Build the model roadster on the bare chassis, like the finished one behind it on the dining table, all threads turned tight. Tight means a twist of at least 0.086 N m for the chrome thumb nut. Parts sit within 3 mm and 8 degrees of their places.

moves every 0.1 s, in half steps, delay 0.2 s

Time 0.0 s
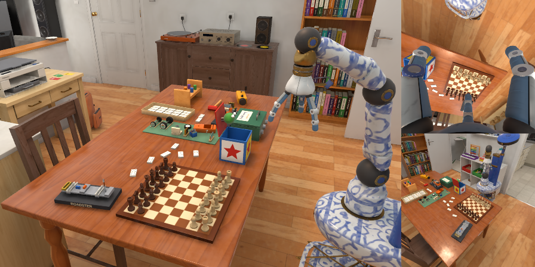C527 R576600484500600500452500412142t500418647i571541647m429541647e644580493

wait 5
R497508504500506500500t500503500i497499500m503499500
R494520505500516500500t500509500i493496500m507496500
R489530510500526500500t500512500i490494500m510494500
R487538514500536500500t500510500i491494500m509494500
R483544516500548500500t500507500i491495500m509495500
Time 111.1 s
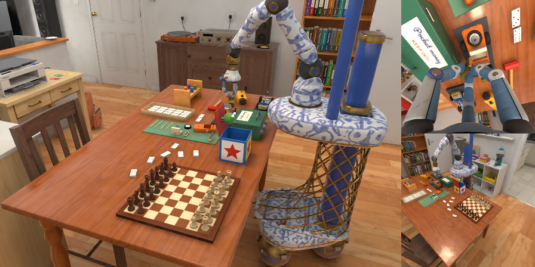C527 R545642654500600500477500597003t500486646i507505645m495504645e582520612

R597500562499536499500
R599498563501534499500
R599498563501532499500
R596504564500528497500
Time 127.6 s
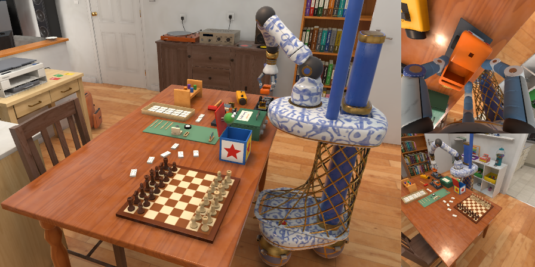C527 R604651710500600499594500465063t500453647i530519645m469518645e577540650

R503502500
R500506500
R500510500
R500510500
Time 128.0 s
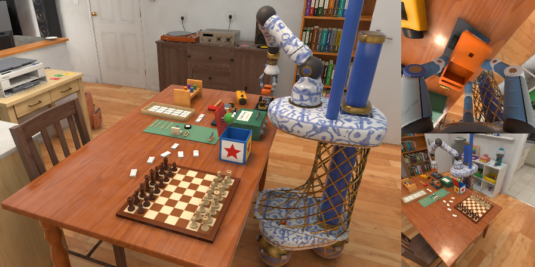C527 R605651710500600500594500466063t500453647i530519645m469518645e577540651

R500508500
R501508499i499487498
R500510500
R500510500
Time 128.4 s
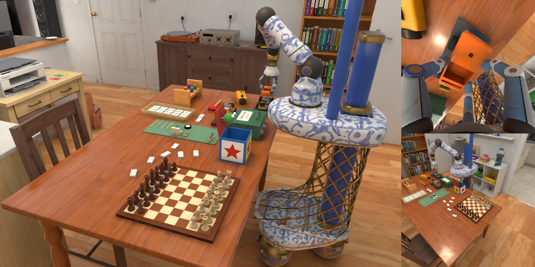C527 R605654710500600500594500466063t500452647i530519645m469518645e577541652

R500510500
R501510499
R500510500
R500510500
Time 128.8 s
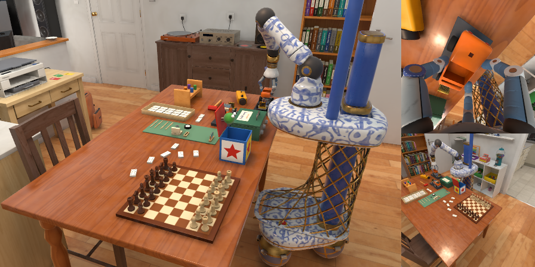C527 R605656710500600500594500466063t500452647i530519645m469518645e577542653

R500510500
R500508500
R500508500
R500510500
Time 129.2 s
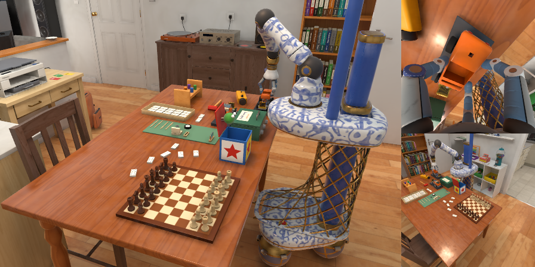C527 R605659710500600500594500466063t500452647i530519645m469518645e576544654

R500510500
R501510499
R501510499
R500510500
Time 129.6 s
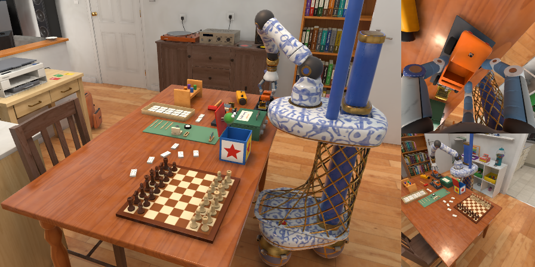C527 R605661710500600500594500466063t500452647i530519645m469518645e576545655

R500510500
R500508500
R500510500
R501510499
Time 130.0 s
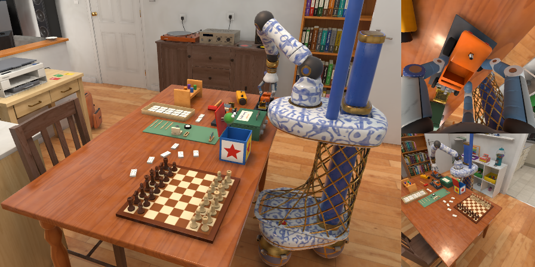C527 R605664710499600500594501466063t500452647i530519645m469518645e576546657

R501506499
R500498500
R500498500
hold
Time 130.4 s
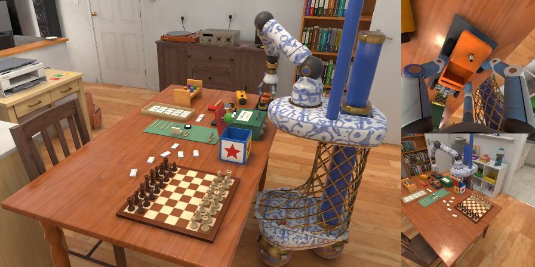C527 R605665710499600501594501466063t500452647i530519645m469518645e577546657

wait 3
Rt500513498i499493499m501496499
Rt500502500i500499500m500499500
Rt500499500i501500500m499500500
Rt500499500i502500500m498500500
Rt500499500i503500500m497500500
Rt500498500i503501500m497501500
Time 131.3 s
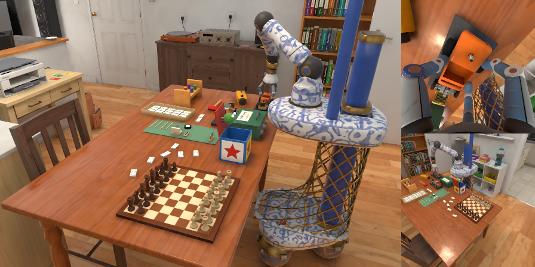C527 R605665710499600500594501466067t500450647i531520645m468519645e576547657

Rt500493500i511505501m489505501
Rt500492500i514507501m487507501
Rt500496500i511505501
Rt500501500
Rt500504500
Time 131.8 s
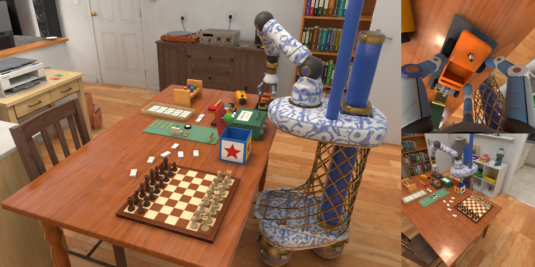C527 R605665710499600500594501466088t500442647i542525647m457525646e576547657

R500494500t500504500
R500484500
R500474500
R500468500
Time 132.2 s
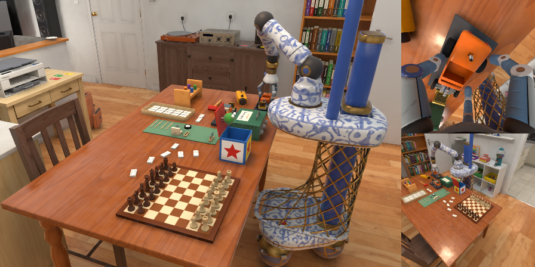C527 R605664710500600500594501466090t500446647i545527647m454526646e577546656

R500464500
R499468499
R500482500
hold
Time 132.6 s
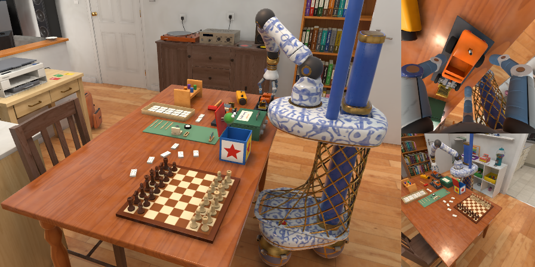C527 R605657710499600501594501466090t500446647i545527647m454526646e577541653

hold
hold
R500486500500494500500t500504500i497498500m504498500
R496474496500486500500t500510500i492495500m509495500
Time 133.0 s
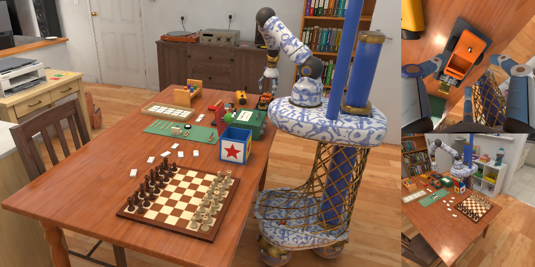C527 R605655710500600500594501466090t500446647i545527647m454526646e577541652

R475472480500474500500t500512500i490494500m511494500
R450478463500462500500t500512500i490494500m510494500
R426486451499450499500t500512500i490494500m510494500
R417496443499440499500t500512500i489494500m510494500
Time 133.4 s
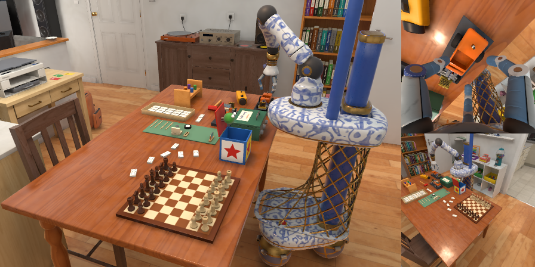C527 R601651707499600501598501480070t500457647i537522647m463521646e577536646

R416500441499436499500t500511500i489494500m510494500
R419498444499434501500t500504499i495497499m504497499
R423500445499432501500t500502500i498499500m501499500
R426500448499434499500t500501500i499499500m501500500
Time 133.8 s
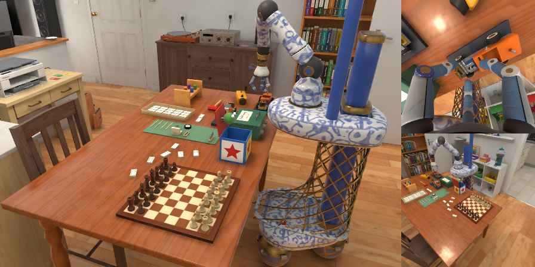C527 R583650694500600500597500526042t500472647i525515647m475515647e576530634

R427500449499434499500t500507498i492495497m507496498
R430500452499434501500t500502500i498499500m501499500
R432498453499434501500t500502499i497498499m502499499
R435498453500434500500t500498501i502501501m499501501e493498472
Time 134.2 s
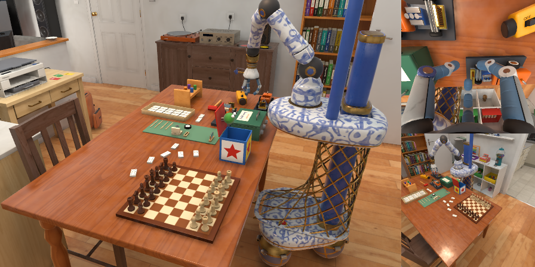C527 R566650683501600500571499571033t500476646i520512645m478513645e575528626

R436500454500434500500i502501501
R435500456499434499500
R436500457499434499500
R438500456499434501500
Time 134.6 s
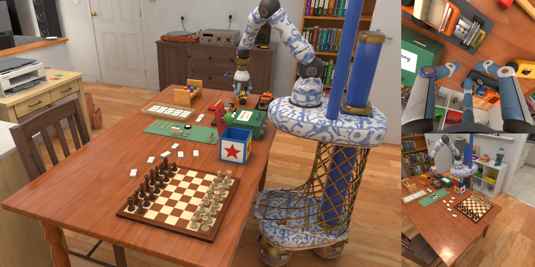C527 R552649672501600500526499596035t500474646i522513646m477513646e574527621

R438500456499434501500
R438500456500434500500
R438500456500434500500
R439500457500436500500
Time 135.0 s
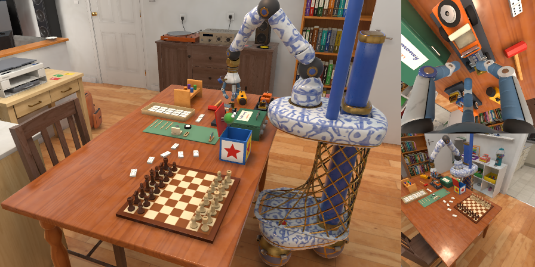C527 R538650663501600500475500597036t500474646i522513647m477513646e572528618

R439500457499434501500
R438498456499434501500
R438498456500434500500
R439500454500434500500
